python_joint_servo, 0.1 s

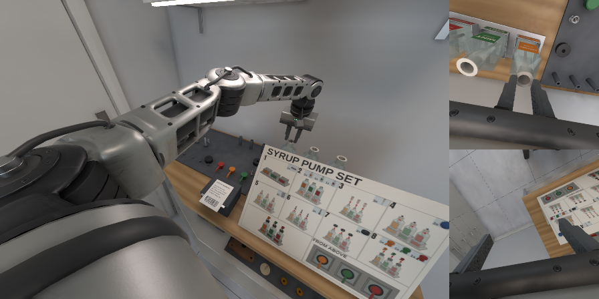R joints -18 131 40 103 -49 94 -144, 371 -284 432, 0 0 -100, 0 100 0, 110. L joints 94 18 -106 41 99 -76 33, 643 214 199, 15 3 -99, -17 99 0, 24. Torso joints 485. Base. Head 44 40. Camera 101 60 548, 55 54 -64, 70 -71 0
right.servo_j([-0.318, 2.289, 0.691, 1.801, -0.851, 1.637, -2.520])
right.gripper.move(0.110)
left.servo_j([1.644, 0.316, -1.854, 0.722, 1.729, -1.322, 0.568])
left.gripper.move(0.024)
torso.move(0.485)
base.move(0.000, 0.000, 0.000)
head.move(0.776, 0.690)

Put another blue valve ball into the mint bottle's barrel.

left.servo_j([1.688, 0.333, -1.891, 0.751, 1.768, -1.331, 0.571])
head.move(0.773, 0.690)
